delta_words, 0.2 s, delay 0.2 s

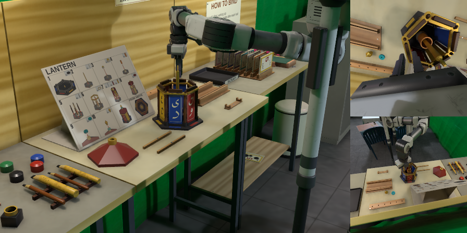R 16 500 1666, 0 100 1, -13 1 -99, 20. Base. Camera 677, 0 38 93, 100 0 0

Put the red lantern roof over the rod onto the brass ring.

R left 14 up 81 near 23 tipaway 0 open 36 B500500500
